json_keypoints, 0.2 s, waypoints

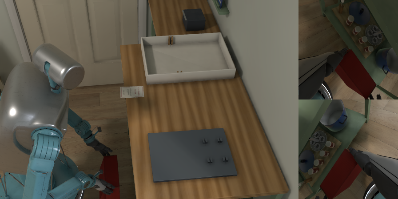R 373 -50 369, 31 86 -40, 26 -48 -84, 30, tips 56 104 75, 27 143 97, 4 154 101. L 371 40 370, 31 -87 -38, -27 -46 85, 29, tips 55 -104 74, 27 -143 97, 5 -153 102. Base. Camera 475 -1079 2049, 8 68 -73, 99 -11 1
{"right": {"points": [335.9, -153.6, 416.4, 366.7, -38.0, 389.6, 379.9, -62.0, 347.9], "thumb": [55.6, 103.7, 74.7], "index": [26.6, 143.3, 96.7], "middle": [4.5, 153.9, 101.1]}, "left": {"points": [333.5, 144.8, 415.7, 364.2, 28.7, 391.3, 377.4, 51.5, 349.6], "thumb": [55.2, -104.1, 74.1], "index": [26.6, -143.4, 96.8], "middle": [4.6, -153.5, 101.6]}, "base": [0.0, 0.0, 0.000]}

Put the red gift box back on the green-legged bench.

{"right": {"points": [336.3, -147.0, 425.8, 368.4, -33.5, 397.8, 377.9, -48.8, 368.1], "thumb": [55.7, 104.1, 75.0], "index": [26.6, 142.7, 97.7], "middle": [3.1, 134.4, 117.9]}, "left": {"points": [334.5, 138.0, 426.2, 366.6, 23.9, 400.7, 376.1, 38.3, 371.1], "thumb": [55.2, -103.6, 74.9], "index": [26.6, -143.2, 97.0], "middle": [3.3, -134.3, 118.6]}, "base": [0.0, -0.1, -0.001]}
